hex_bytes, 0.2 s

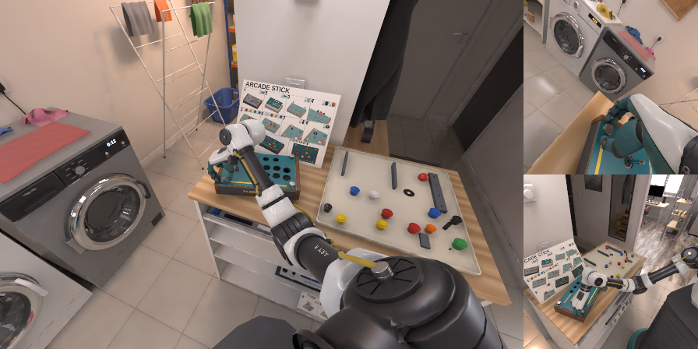R -131 535 546, 1 100 0, -97 1 25, 27, tips 15 26 124, 23 68 125, 6 68 126, -10 40 65, -21 39 59. Base. Head -38 42. Camera 611, 1 69 73, 100 -1 0

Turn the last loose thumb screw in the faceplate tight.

7F97FD8037F27FE3F0CEF80181C8008007E68008007DF800800800800800800800800800800800800
